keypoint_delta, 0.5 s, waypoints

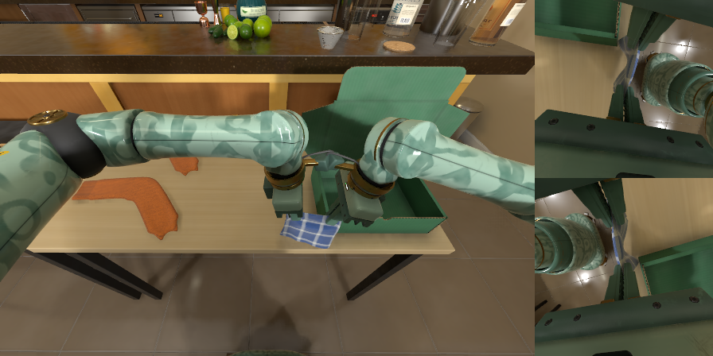R 141 392 229, -23 97 2, 8 0 100, 3. L 62 389 239, 23 97 -2, -10 0 -99, 4. Base. Head 0 49. Camera 530, 0 75 66, 100 0 0

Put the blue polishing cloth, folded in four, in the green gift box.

R511500501505501491500501500 L511500487504499502499499511 B500500500
